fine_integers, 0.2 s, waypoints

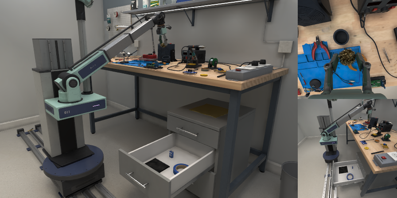R 116 837 761, 2 21 -98, 99 -10 0, 51. Camera 1416 -524 796, -71 65 -27, 67 74 0
11634,83672,76106,-22159,-20051,-2426,5106

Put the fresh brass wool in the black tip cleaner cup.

9831,86869,76603,-21754,-20461,-2328,3412
